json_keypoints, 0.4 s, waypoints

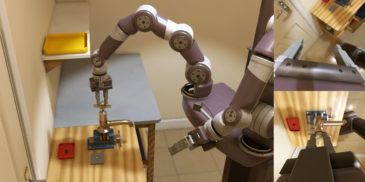R 410 -429 1035, 0 0 -100, -99 12 0, 26. L 321 118 1150, 46 -49 -74, -89 -29 -36, 94. Base. Camera 809 804 1871, -36 -77 -52, -91 42 0
{"right": {"points": [410.5, -429.0, 1154.8, 433.0, -431.5, 1034.8, 387.7, -425.8, 1034.9]}, "left": {"points": [265.6, 176.4, 1239.3, 270.3, 101.6, 1129.6, 371.4, 134.2, 1171.0]}, "base": [0.0, 0.0, 0.000]}

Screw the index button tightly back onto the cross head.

{"right": {"points": [410.5, -430.1, 1155.6, 416.3, -437.9, 1035.6, 404.9, -421.5, 1035.7]}, "left": {"points": [265.4, 176.1, 1239.3, 270.2, 101.3, 1129.6, 371.3, 133.9, 1171.1]}, "base": [-0.2, -0.1, 0.000]}
